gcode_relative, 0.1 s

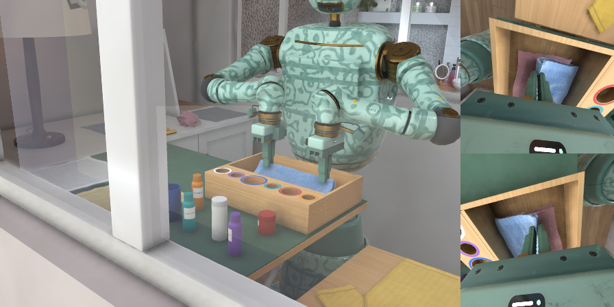R 417 16 77, 0 0 -100, -100 0 0, 6. L 416 205 76, -1 0 -100, 100 0 -1, 4. Base. Camera 1484 823 517, -71 -64 -30, -67 74 1

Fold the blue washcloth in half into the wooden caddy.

T1 G91 G1 X-4.9 Y0.0 Z-4.8 A0.0 B0.0 C0.0 S7.1
T2 G91 G1 X-4.7 Y0.4 Z-4.9 A0.0 B0.0 C0.0 S0.0
